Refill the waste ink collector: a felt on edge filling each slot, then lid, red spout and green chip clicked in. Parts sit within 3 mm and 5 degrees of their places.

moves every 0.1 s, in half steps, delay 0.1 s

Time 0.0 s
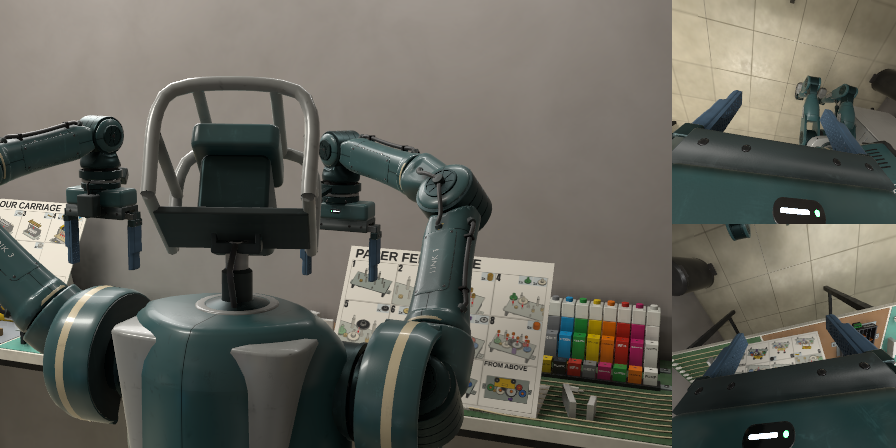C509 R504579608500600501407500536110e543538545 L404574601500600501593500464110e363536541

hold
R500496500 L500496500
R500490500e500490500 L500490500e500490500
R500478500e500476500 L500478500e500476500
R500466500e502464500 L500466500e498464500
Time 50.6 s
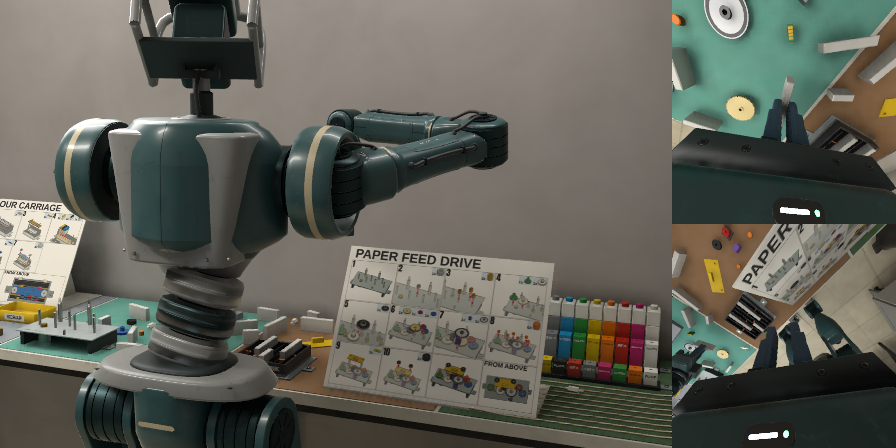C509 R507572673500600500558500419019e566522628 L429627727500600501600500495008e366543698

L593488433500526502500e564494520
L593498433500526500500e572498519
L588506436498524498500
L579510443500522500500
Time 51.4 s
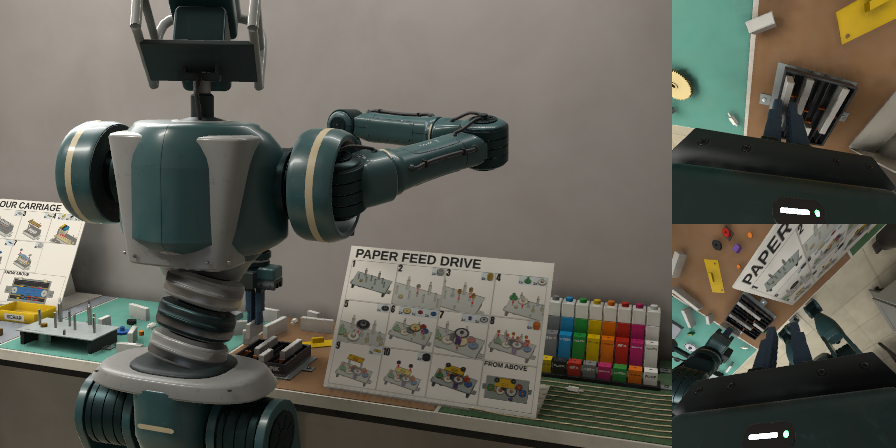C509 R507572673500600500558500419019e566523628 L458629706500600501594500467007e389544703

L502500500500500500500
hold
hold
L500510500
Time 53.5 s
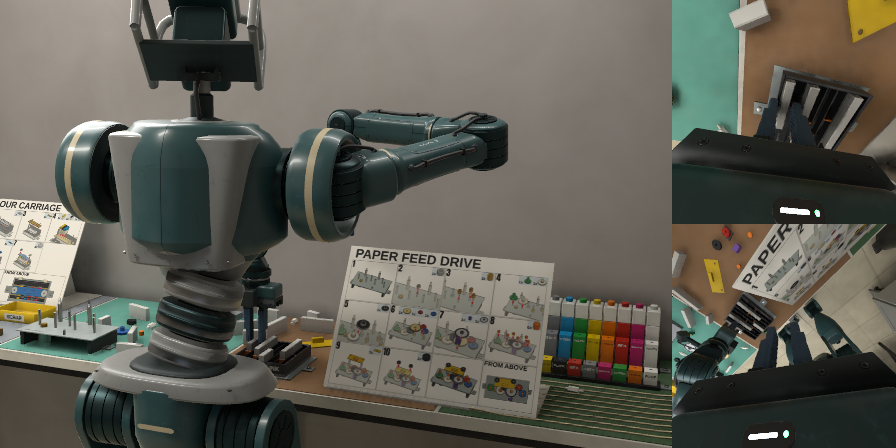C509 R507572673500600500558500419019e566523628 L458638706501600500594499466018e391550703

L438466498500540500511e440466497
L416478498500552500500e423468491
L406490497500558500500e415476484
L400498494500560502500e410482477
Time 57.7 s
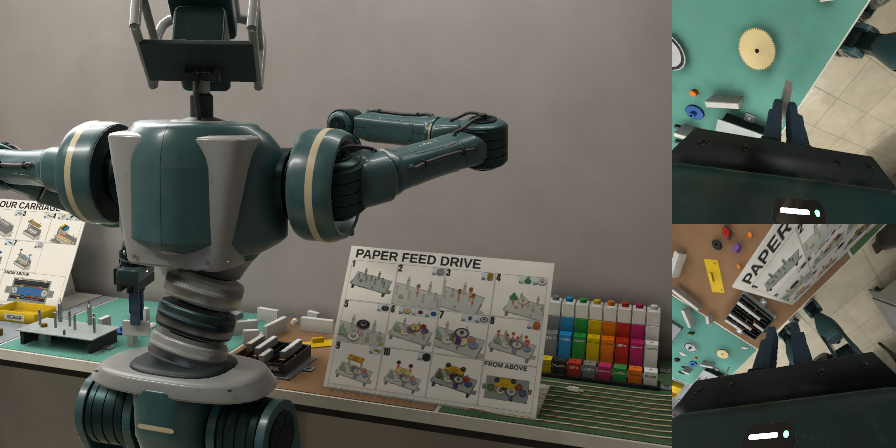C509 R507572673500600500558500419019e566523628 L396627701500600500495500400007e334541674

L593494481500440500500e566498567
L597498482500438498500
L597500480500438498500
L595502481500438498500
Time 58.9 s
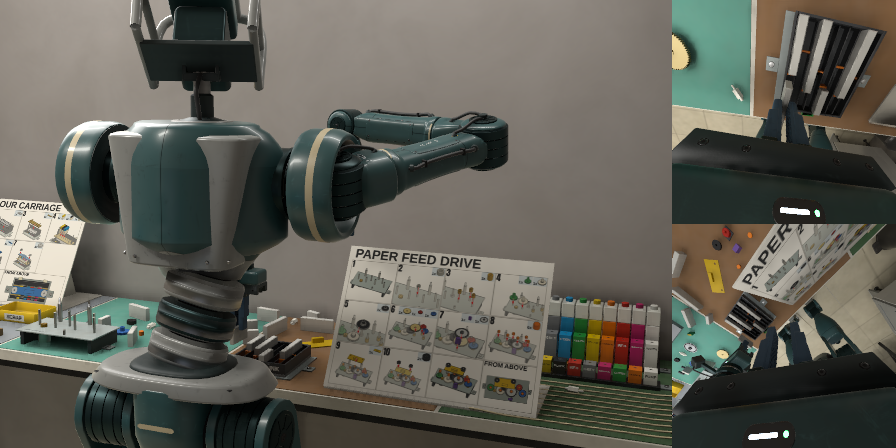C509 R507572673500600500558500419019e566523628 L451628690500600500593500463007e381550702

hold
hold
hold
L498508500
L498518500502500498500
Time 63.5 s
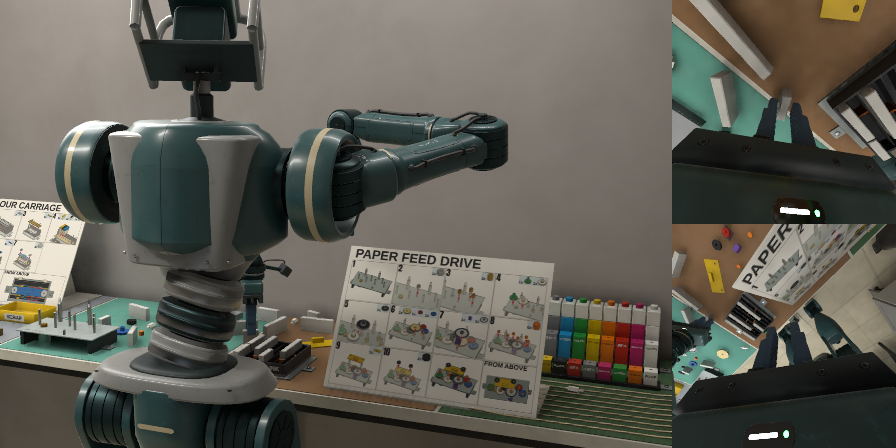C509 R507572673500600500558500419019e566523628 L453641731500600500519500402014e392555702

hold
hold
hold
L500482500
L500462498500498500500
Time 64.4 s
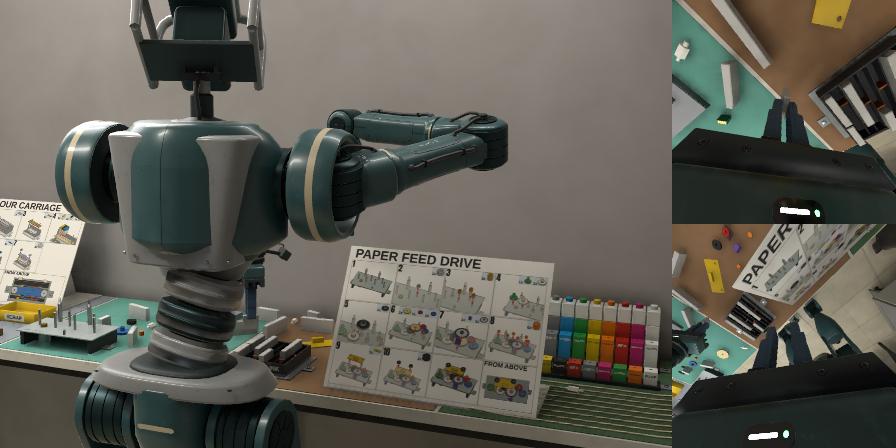C509 R507572673500600500558500419019e566523628 L453630728500600501529501404008e388549703

L510484400500440500500
L513494397498438500500
L513500395498438500500
L513502397500438500500
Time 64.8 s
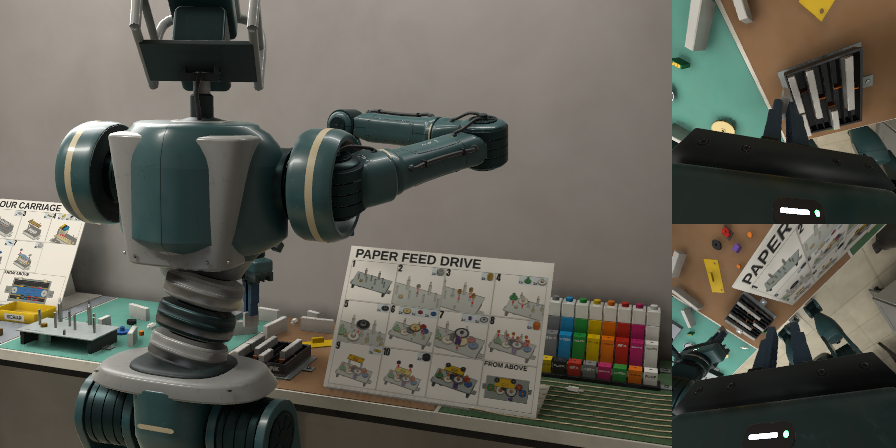C509 R507572673500600500558500419019e566523628 L455625708500600501566501425008e385546703

L512508403500442500500
L510512417500448500500e524520499
L507520442500462500500e520520498
L503524474500480500500e512518497
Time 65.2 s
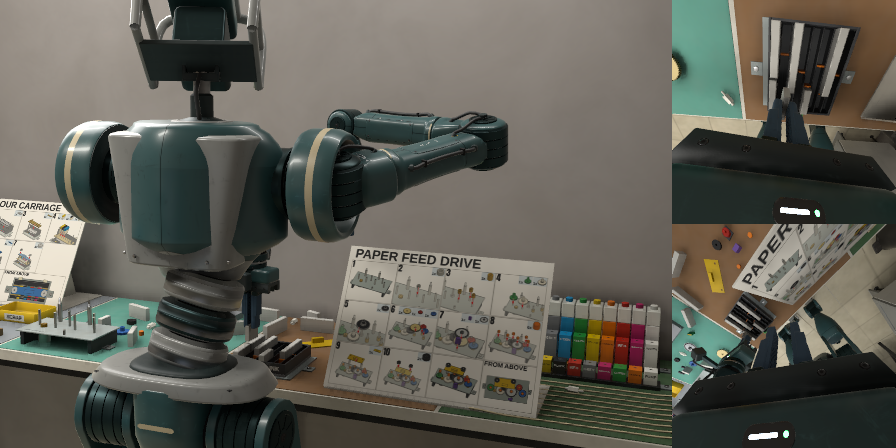C509 R507572673500600500558500419019e566523628 L458626688500600501591501458008e389549703

L499520490498492500500e504510498
hold
L500500500
hold
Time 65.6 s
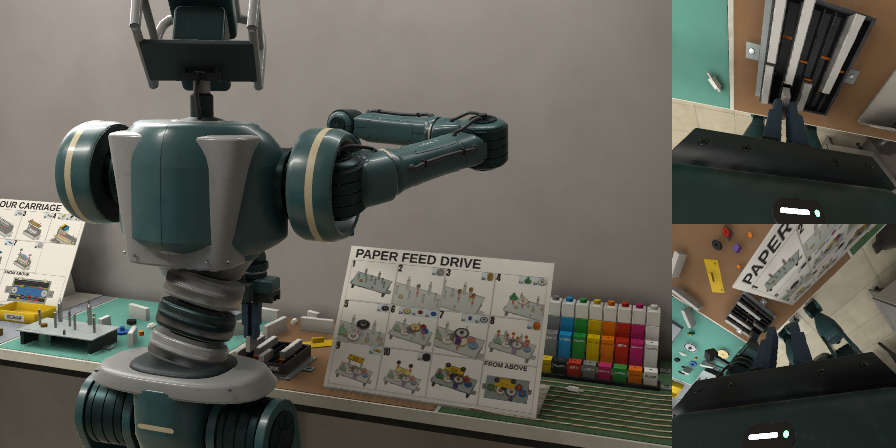C509 R507572673500600500558500419019e566523628 L458630684500600501594501466008e390551702

hold
hold
L500510500500500498500
L500518498
L500526498
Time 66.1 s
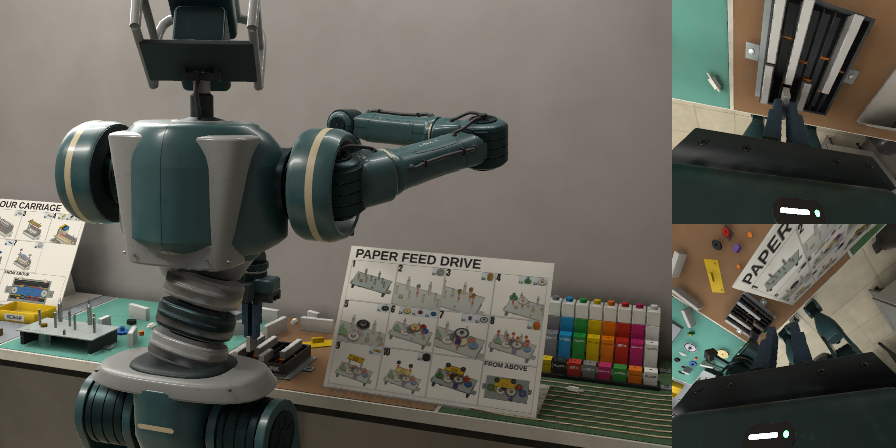C509 R507572673500600500558500419019e566523628 L458630684500600501594500466008e390552702

L500528500
L500528500
L500524500
L500522500
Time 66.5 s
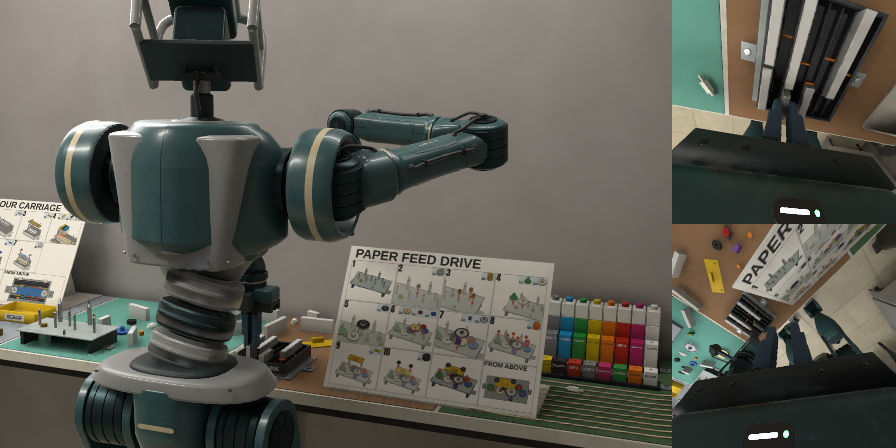C509 R507572673500600500558500419019e566523628 L458636684500600501594500466008e390555702

L500514500498500500511
L500508500
hold
hold
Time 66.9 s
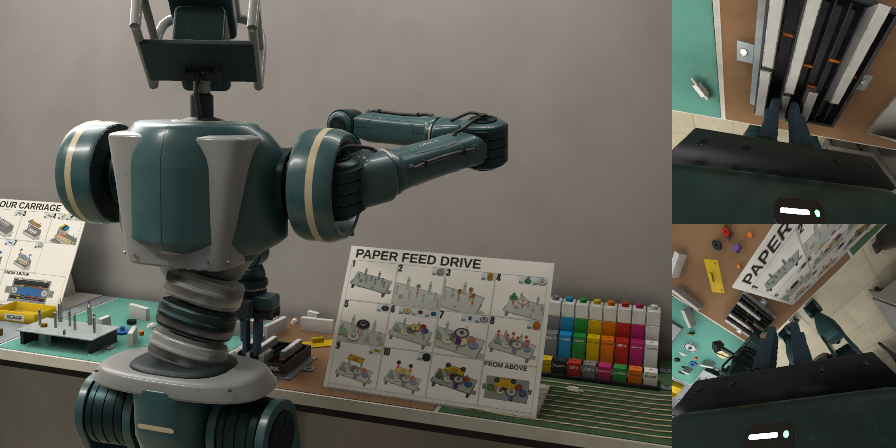C509 R507572673500600500558500419019e566523628 L458639684500600500594500467018e391557701

hold
hold
L498480502
L491462507
L465458526
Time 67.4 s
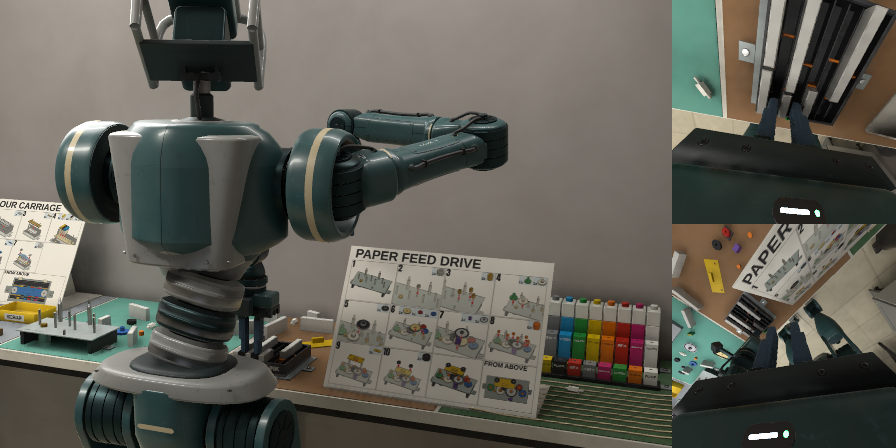C509 R507572673500600500558500419019e566523628 L458637684500600500594500466019e390556701

L436466549500500500511e428464497
L416480560e413466489
L409492566e407470483
L407500567
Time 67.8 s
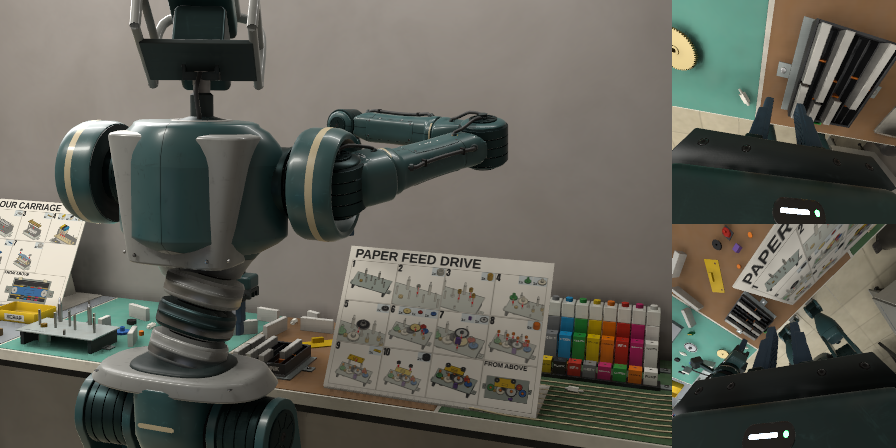C509 R507572673500600500558500419019e566523628 L444630694501600500594499466030e377549701

L409500568
L405500569
L405500567
L407500567500502502500e445486469
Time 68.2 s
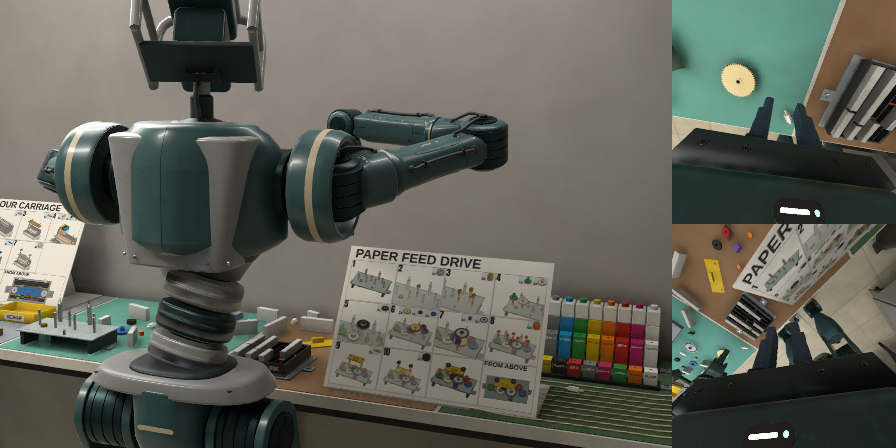C509 R507572673500600500558500419019e566523628 L424630709501600500594499466030e359546695

L409500568e451484470
L407500569e461492473
L407502567e467494476
L407500567
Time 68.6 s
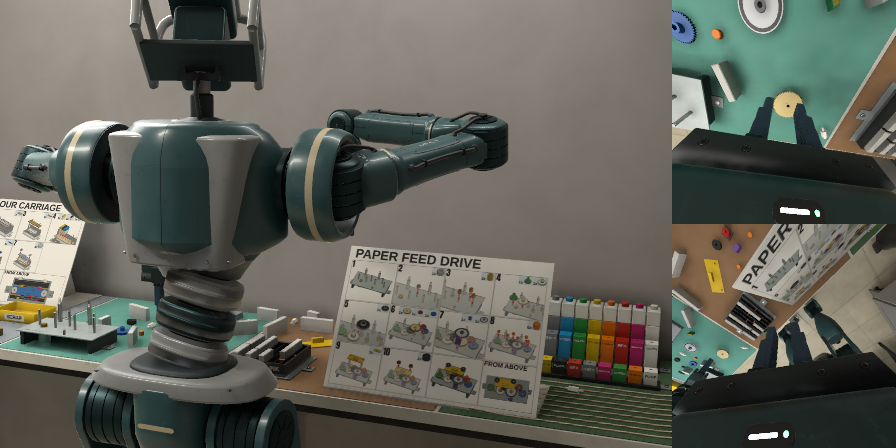C509 R507573673500600500558500419019e566523628 L404630723500600500594499466030e348544688

L407500567
L407500567
L405502569
L407500567502502502500
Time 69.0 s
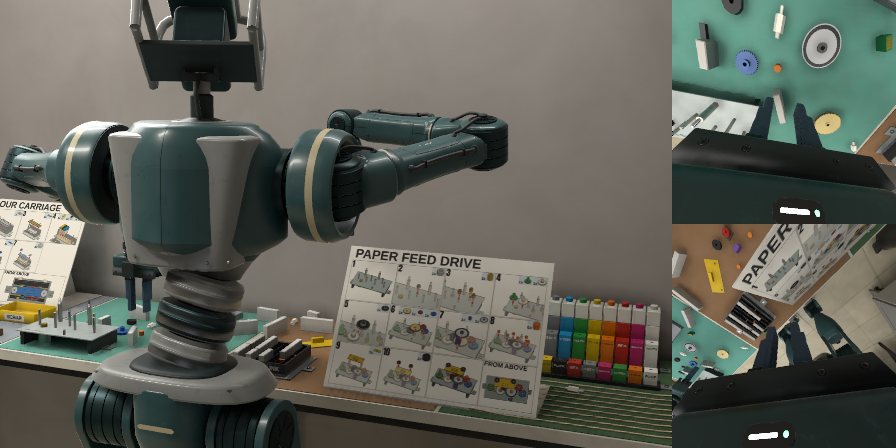C509 R507572673500600500558500419019e566523628 L385630737501600500594499466030e343543684

L409502566e507504505
L416510562e518506514
L425518557
L451528536500502500500
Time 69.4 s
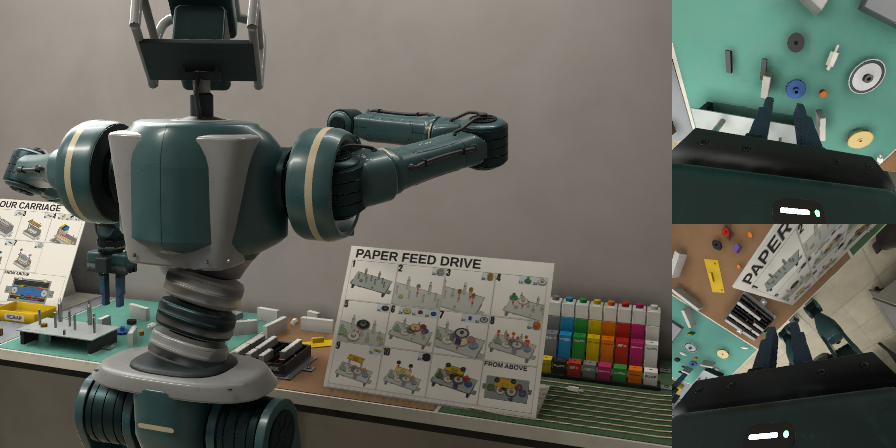C509 R507572673500600500558500419019e566523628 L366632751500600500594500465030e345545685

L478530515
L496520503
L500508502
L500502500
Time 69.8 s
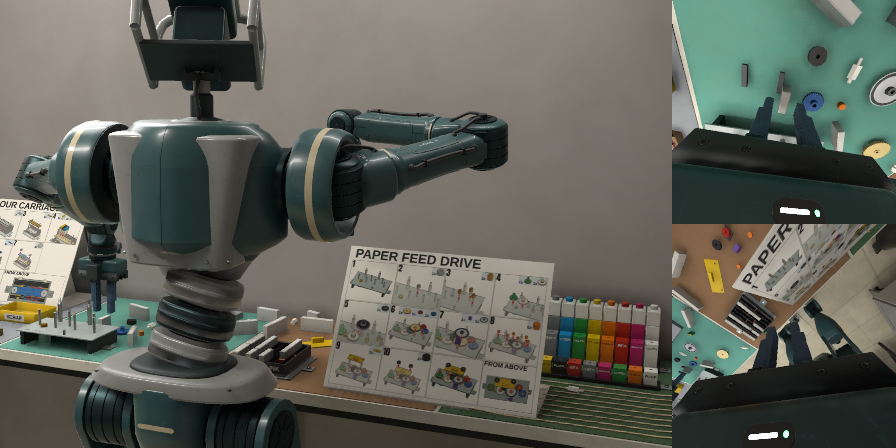C509 R507572673500600500558500419019e566523628 L361636754500600500593500464030e349549688

hold
L500500500500498500490
L500508498
L500518496500498500500
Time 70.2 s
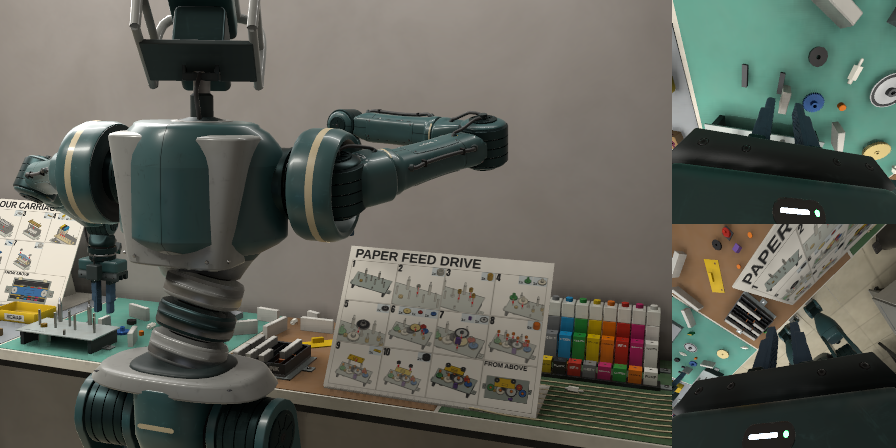C509 R507572673500600500558500419019e566523628 L361637754500600500594500465021e349549688

L498522498
L498518500
L500512500
L502506500
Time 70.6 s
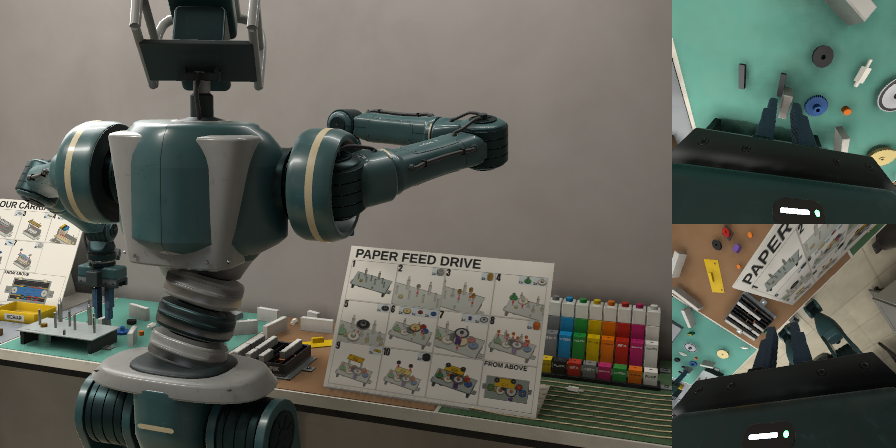C509 R507572673500600500558500419019e566523628 L361641754500600500594500465020e350551688

hold
hold
L500500500500500500480
hold
hold
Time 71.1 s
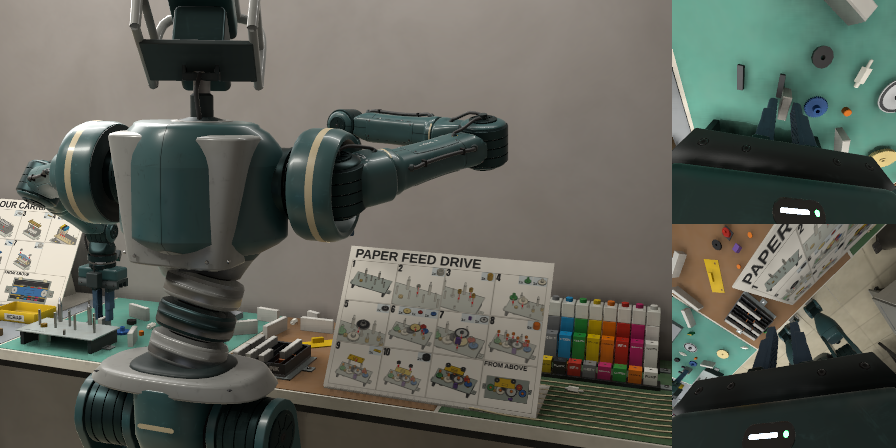C509 R507572673500600500558500419019e566523628 L361641754500600500594500465016e350551688

hold
hold
hold
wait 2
L500482500
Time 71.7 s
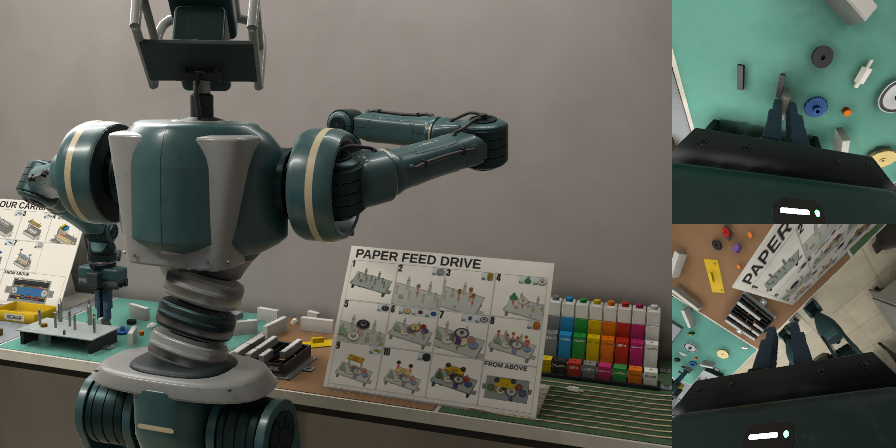C509 R507572673500600500558500419019e566523628 L361641754500600500594500465008e350551688

L502460498
L515436492
L531426480
L557440463e474462485
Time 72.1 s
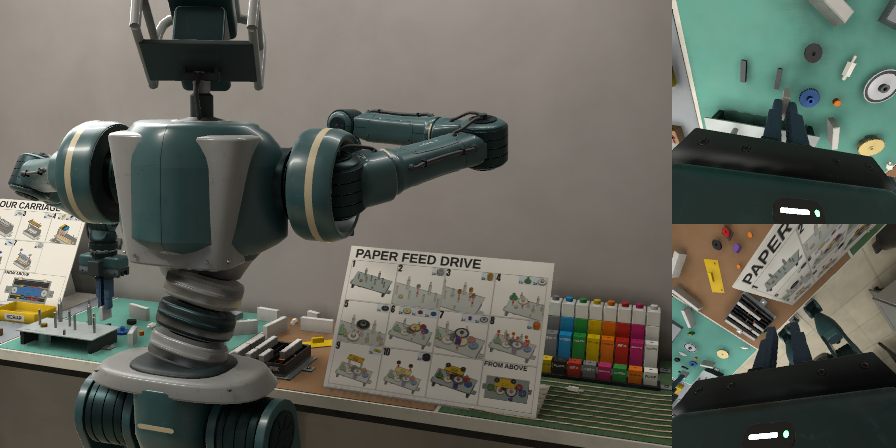C509 R507572673500600500558500419019e566523628 L363632752500600501594500465008e347547687

L577466447
L590486438
L592496437500498500500
L592500437
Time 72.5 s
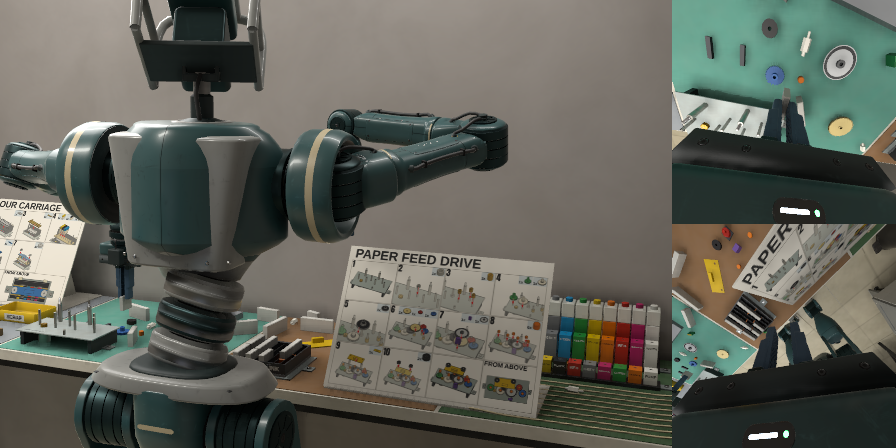C509 R507572673500600500558500419019e566523628 L380625741500600501594500465008e342542683

L592500437
L592500437e522498519
L592502439e527494523
L594500437
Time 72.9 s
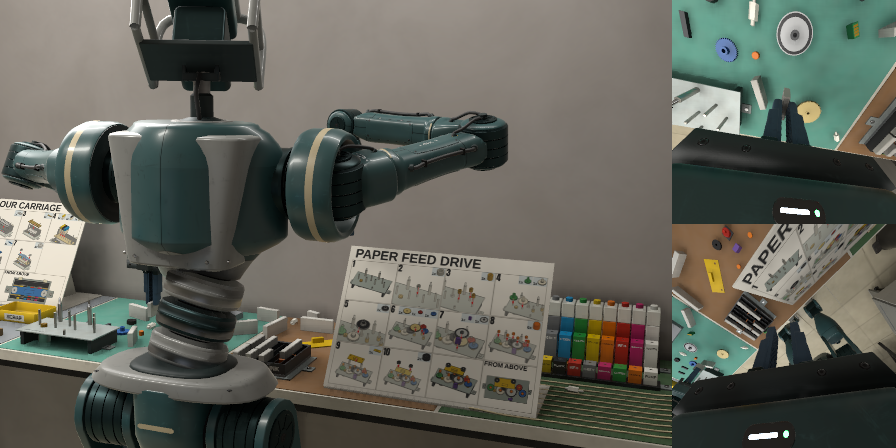C509 R507572673500600500558500419019e566523628 L399625728499600501594501466008e344542685

L592500437
L592500437
L594500437
L594500439e564502536
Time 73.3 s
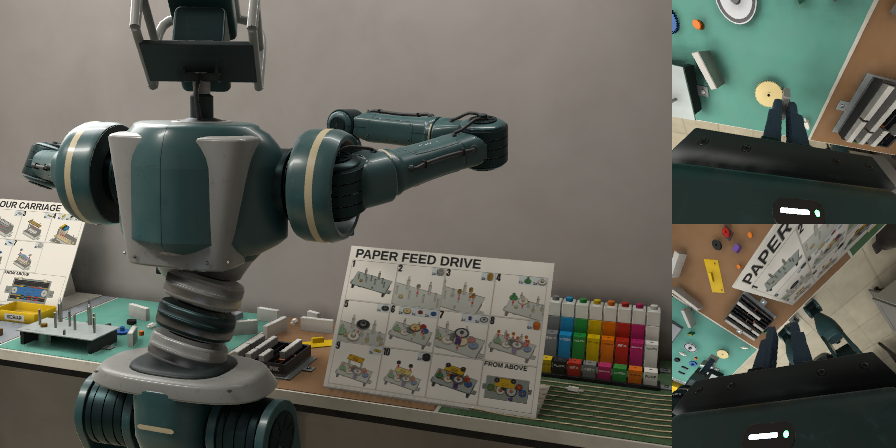C509 R507572673500600500558500419019e566523628 L419625715499600500594501466008e352542691

L592500439
L592500437
L592500437
L592500439
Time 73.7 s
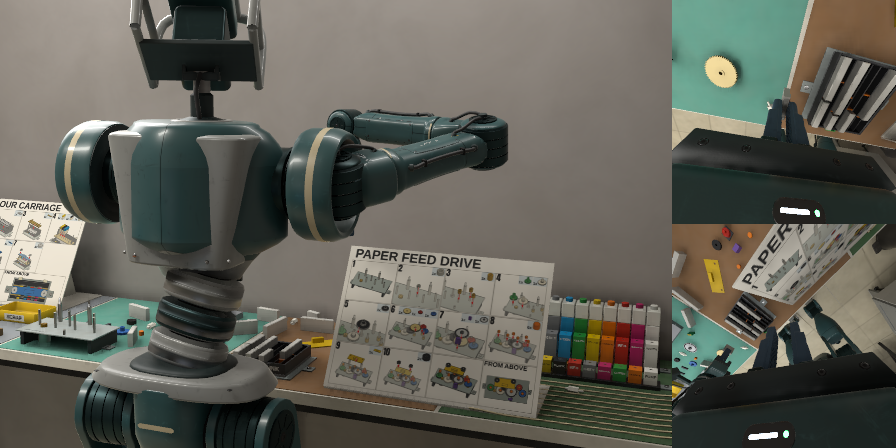C509 R507572673500600500558500419019e566523628 L439625702499600500594501466008e367544698

L592500437e594514520
L592500439e599512514
L592500439500498498500e598512508
L583506444e593518499
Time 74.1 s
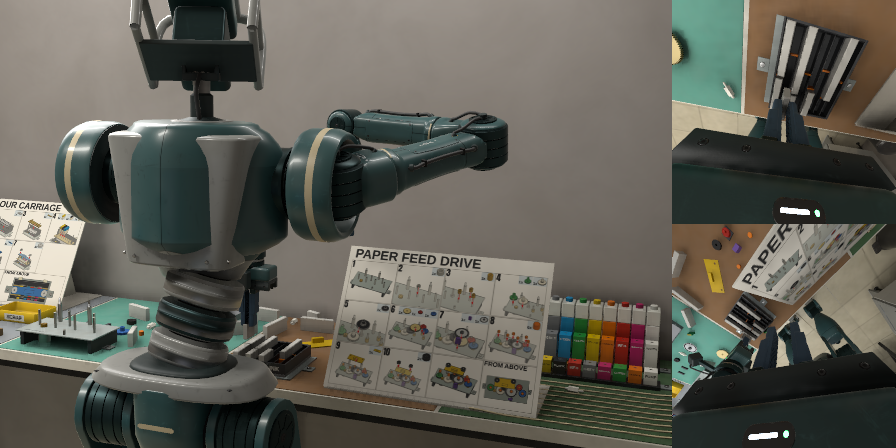C509 R507573673500600500558500419019e566523628 L458625689499600500594501466008e387547703

L575512449e585516494
L550520466e555520493
L526524483
L509518495
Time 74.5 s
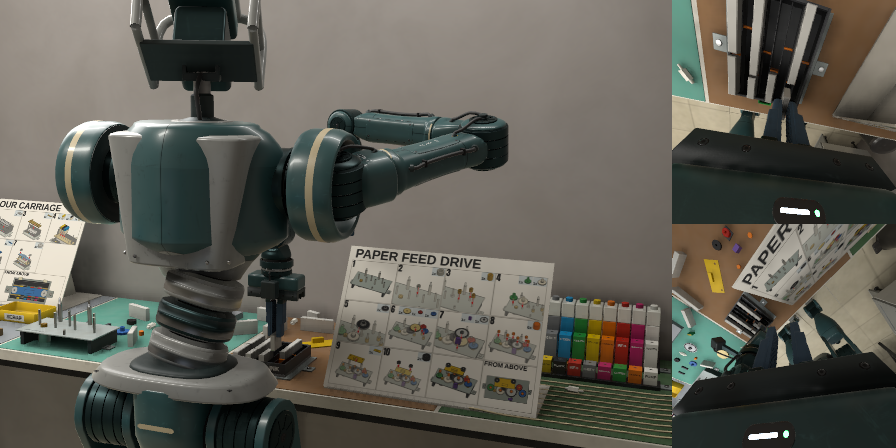C509 R507572673500600500558500419019e566523628 L472628680499600501594501467008e404550702

hold
hold
hold
L500508500502500502500
L500518500
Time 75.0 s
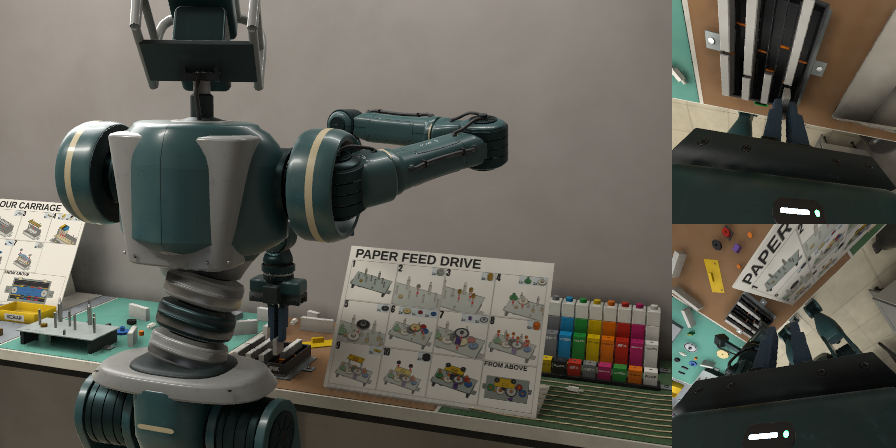C509 R507572673500600500558500419019e566523628 L472630679500600500594500467008e405552702

L500526498502502502500
L500528498
L500526498
L500524502
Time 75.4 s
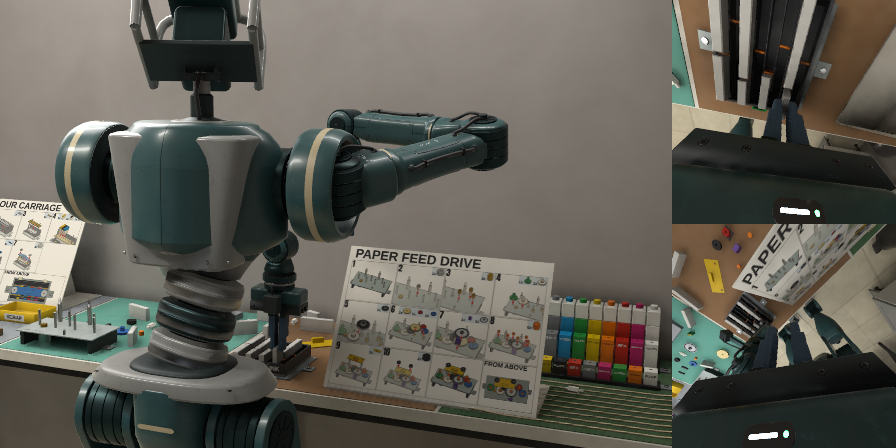C509 R507572673500600500558500419019e566523628 L472635679498600502594502466008e407555701

L500520500
L500514500500500500511
hold
L500502500
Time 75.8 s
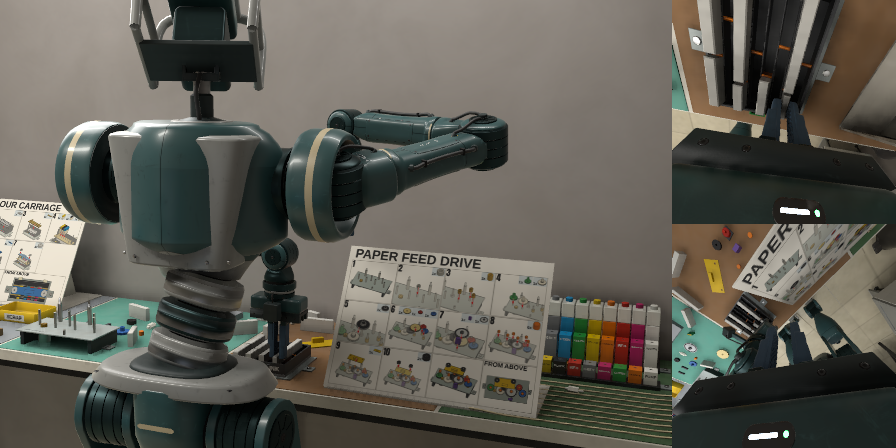C509 R507572673500600500558500419019e566523628 L472639679498600501594502466014e407557700

hold
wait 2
L500482502
L497466510500504500500
L487460537500514500500
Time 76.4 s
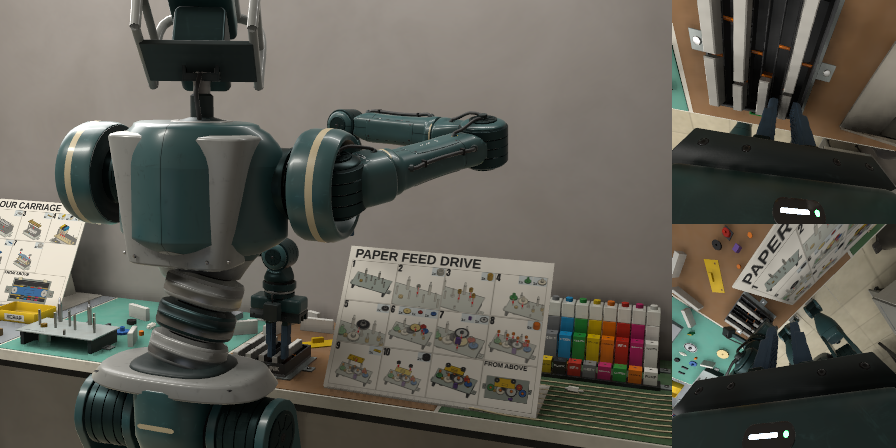C509 R507572673500600500558500419019e566523628 L472638679498600501594502466019e407557700

L476466564500526500511e458462513
L467478587498532500500e454466511
L464492596498534500500e453480506
L464498600500536500500e459488503
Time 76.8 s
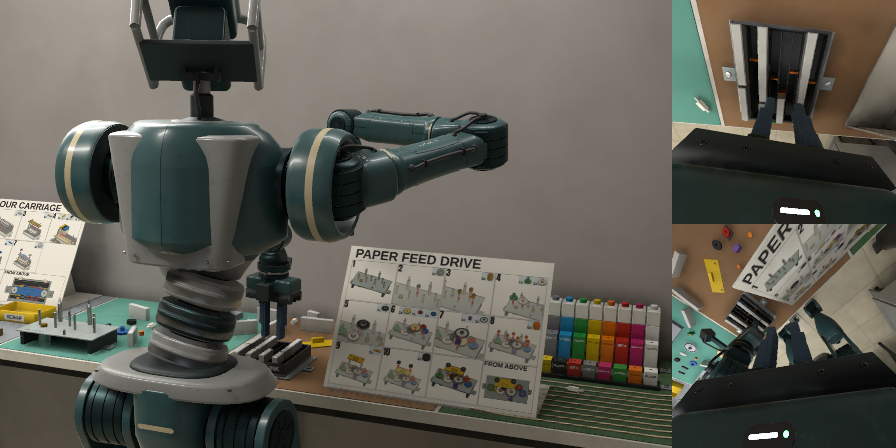C509 R507572673500600500558500419019e566523628 L468631691499600501587502451030e400550702

L463500602500536500500e466490502
L464500600500536500500e470494500
L462502598500536500500e474498499
L462500600500536500500e484496500
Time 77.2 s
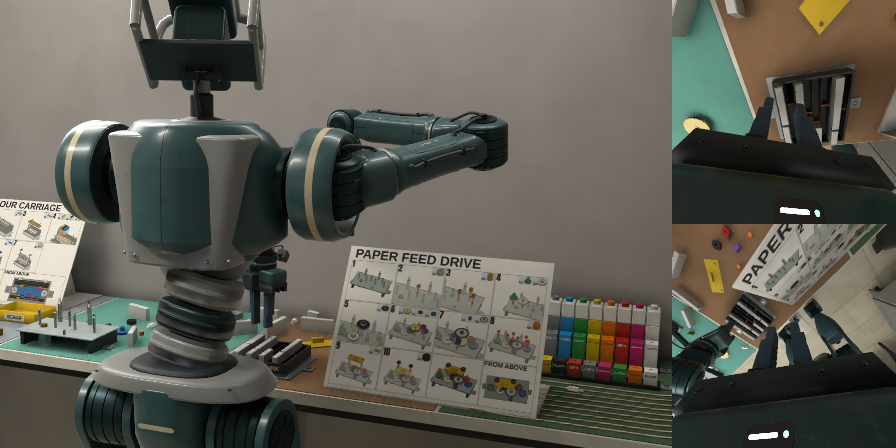C509 R507573673500600500558500419019e566523628 L460631712499600501572501431030e392548703

L464502600500536500500
L464500600500536500500
L464502596500536500500
L467510591500534500500
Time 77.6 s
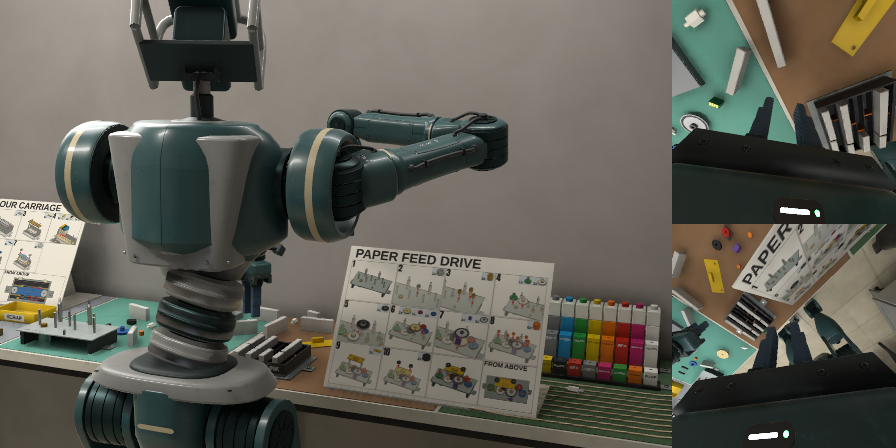C509 R507572673500600500558500419019e566523628 L452630733500600500552500415030e390549703

L470520577500530500500
L482528548500520500500
L493530521500510500500
L500520504
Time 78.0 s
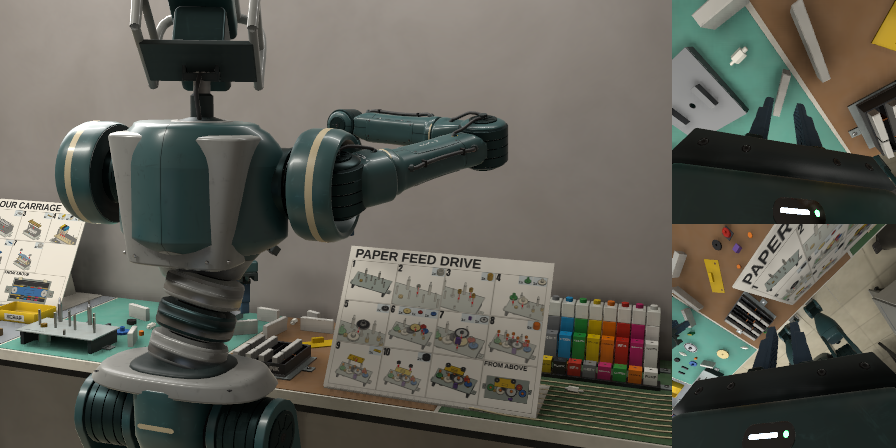C509 R507572673500600500558500419019e566523628 L446634749500600500534500406030e394553702

R500500500 L500508500502502500500
hold
hold
L500508500500498500490
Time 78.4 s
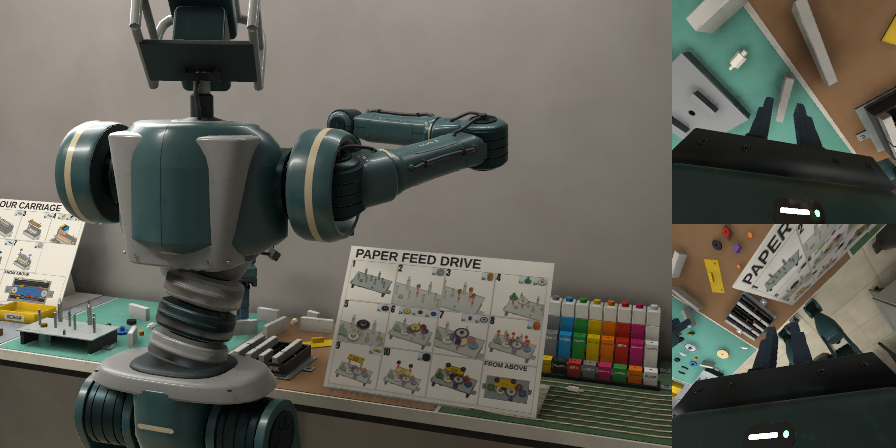C509 R507572673500600500558500419019e566523628 L446637750500600500532500405030e395555702

L502516500
L502520498500498500500
L502518500
L500514500
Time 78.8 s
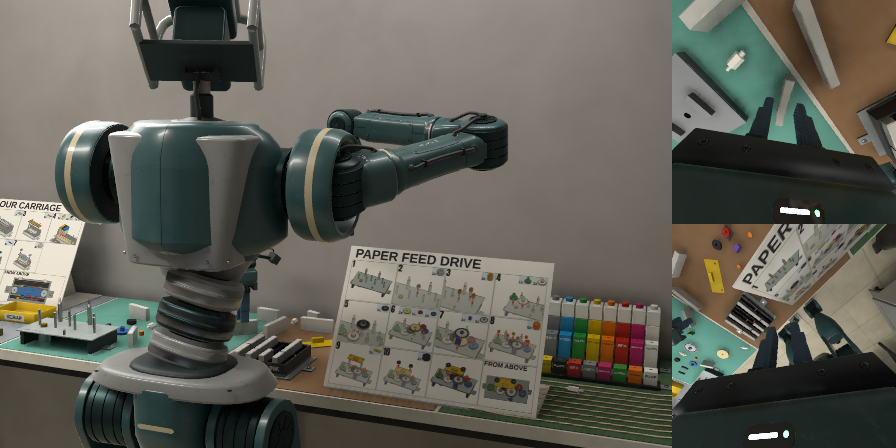C509 R507572673500600500558500419019e566523628 L446639750500600500533500405028e396557701

hold
hold
L500500500500500500480
hold
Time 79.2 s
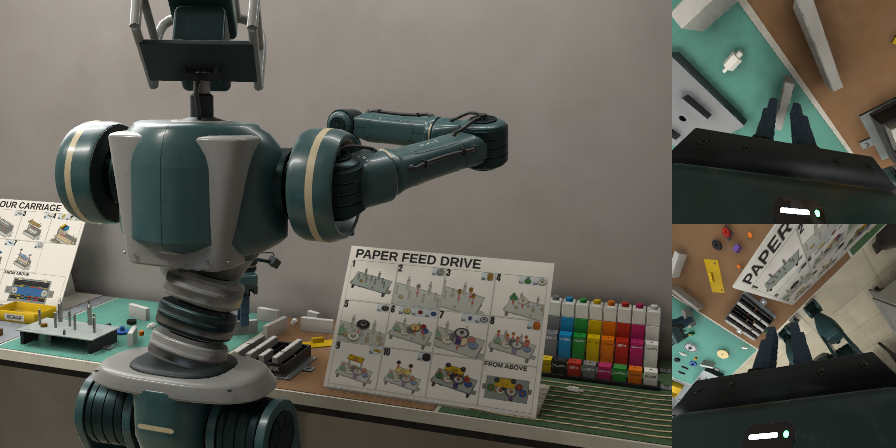C509 R507572673500600500558500419019e566523628 L446641749500600500533500406020e397558701

hold
hold
hold
hold
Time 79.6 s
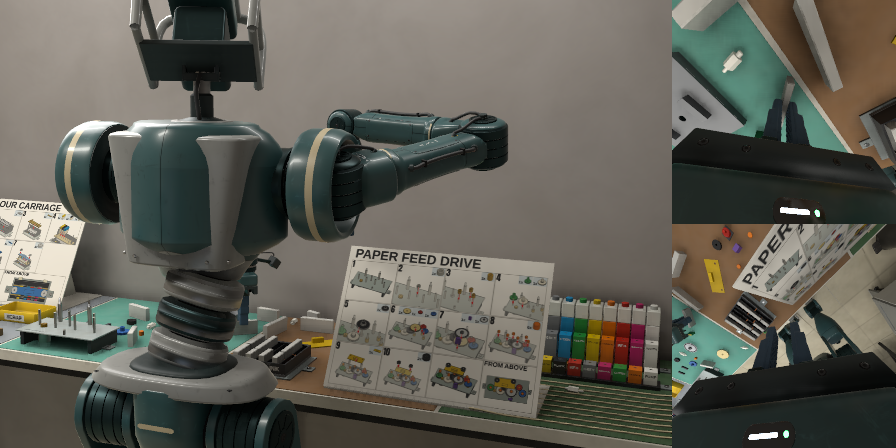C509 R507572673500600500558500419019e566523628 L446641749500600500533500406008e397558701

L500480500
L500458498500498500500e485468508
L504434482500488500500
L511426461500478500500
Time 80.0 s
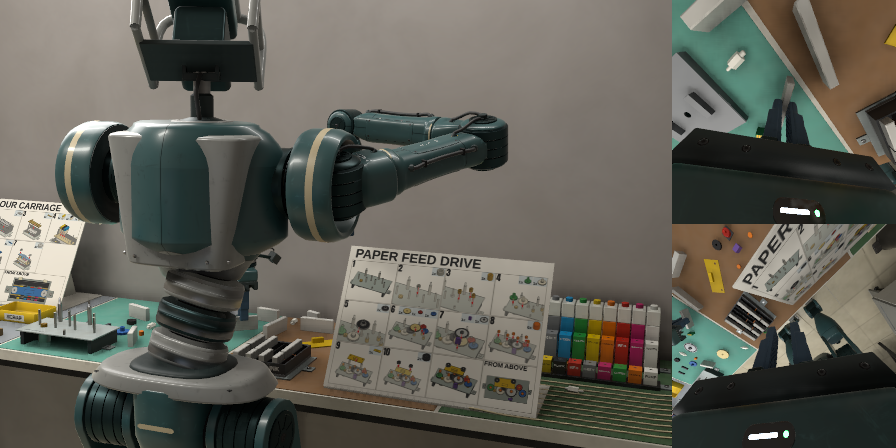C509 R507572673500600500558500419019e566523628 L446637749500600500533500406008e395555702

L518442432500468500500
L526466404500460500500
L529486391500458500500e478480499
L530496389498458500500e494484501
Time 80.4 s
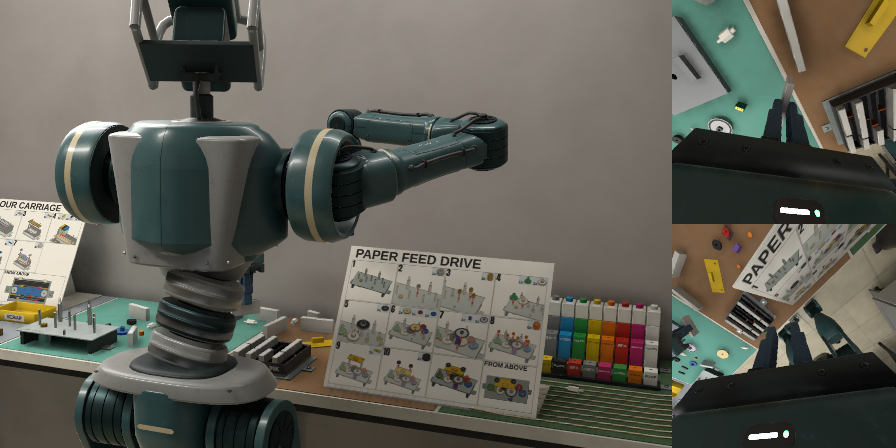C509 R507572673500600500558500419019e566523628 L450625736500600501553501415008e387546703

L530502389498456500500
L530502389498456500500
L529498391500456500500
L529500391500458500500
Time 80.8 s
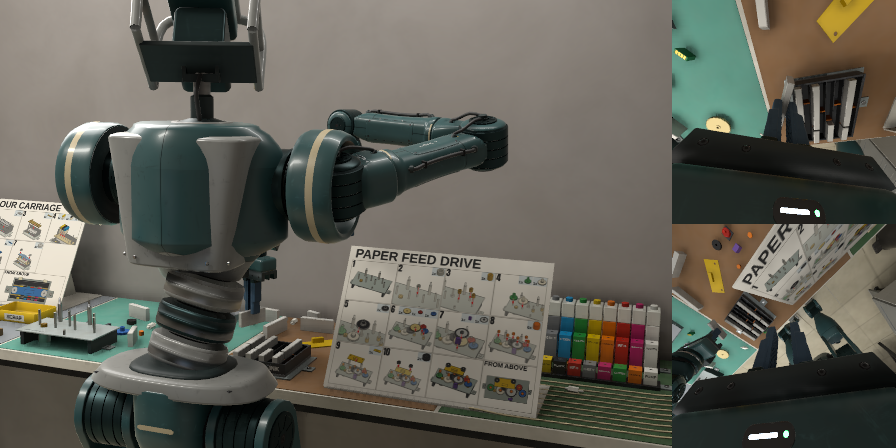C509 R507572673500600500558500419019e566523628 L456625713500600501576501435008e387544703

L529506397500460500500
L525512410498464500500e534510500
L518522438498472500500e526514499
L510526469500484500500
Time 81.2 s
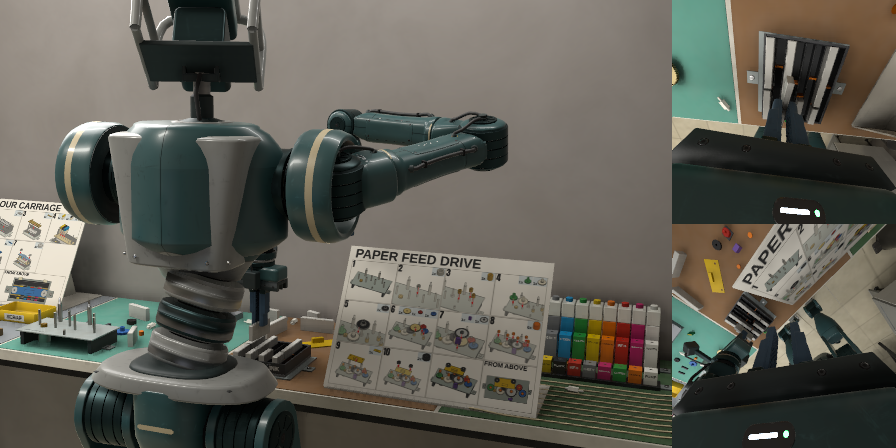C509 R507572673500600500558500419019e566523628 L462626691499600501592501460008e393547703

L501520488
hold
hold
hold
